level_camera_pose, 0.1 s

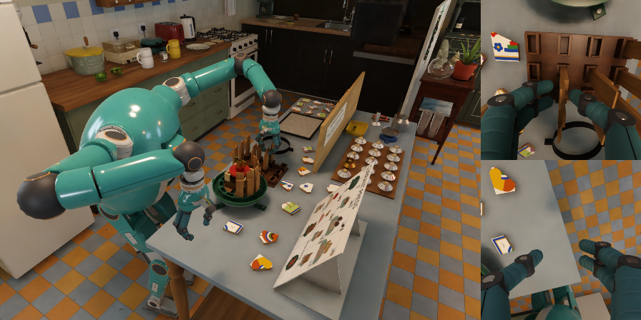R -113 618 571, 0 100 0, -71 0 -71, 45, tips 0 -32 145, 12 31 147, -12 31 147. L 125 686 1081, 0 100 1, -86 0 50, 19, tips 0 19 145, 12 -18 146, -12 -17 146. Base. Camera 803, 1 57 82, 100 -1 0
R472655393500600500429500429045t500500500i500500500m500500500 L531672520500600501414500550019t500500500i500500500m500500500 B500500500

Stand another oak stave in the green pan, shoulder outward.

Rt500501500 L531672520500600501414500550018t500498500i500501500m500502500
